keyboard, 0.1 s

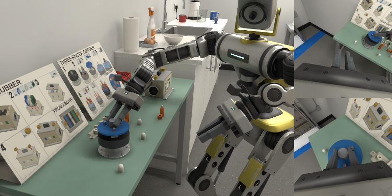R -116 480 914, -52 68 -52, -71 0 70, 30. L 157 399 679, -82 58 -4, -5 0 100, 13. Base. Camera 603, 0 39 92, 100 -1 0

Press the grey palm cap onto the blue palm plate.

R> x10
